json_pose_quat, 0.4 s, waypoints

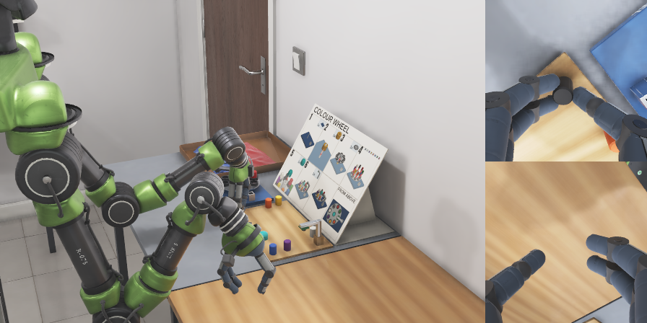R 446 -324 142, 9 1 -100, -77 64 -7, 40, tips 0 -29 145, 12 27 146, -12 28 147. L 636 226 38, 0 0 -100, 70 71 0, 11, tips 0 14 145, 12 -15 147, -12 -14 146. Base. Camera 15 -1468 972, 32 86 -40, 93 -36 -2
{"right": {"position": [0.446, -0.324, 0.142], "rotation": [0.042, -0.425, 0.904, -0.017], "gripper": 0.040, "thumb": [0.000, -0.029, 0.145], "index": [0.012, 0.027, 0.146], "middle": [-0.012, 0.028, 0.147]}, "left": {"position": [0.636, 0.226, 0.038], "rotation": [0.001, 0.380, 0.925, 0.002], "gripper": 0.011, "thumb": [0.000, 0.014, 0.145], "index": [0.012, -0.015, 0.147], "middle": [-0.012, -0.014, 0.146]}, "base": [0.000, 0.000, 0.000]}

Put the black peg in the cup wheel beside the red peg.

{"right": {"rotation": [0.043, -0.425, 0.904, -0.015], "gripper": 0.039, "middle": [-0.012, 0.027, 0.147]}, "left": {"position": [0.635, 0.225, 0.042], "rotation": [0.001, 0.380, 0.925, -0.002], "gripper": 0.000, "thumb": [0.000, 0.008, 0.143], "index": [0.012, -0.010, 0.145], "middle": [-0.012, -0.011, 0.145]}}
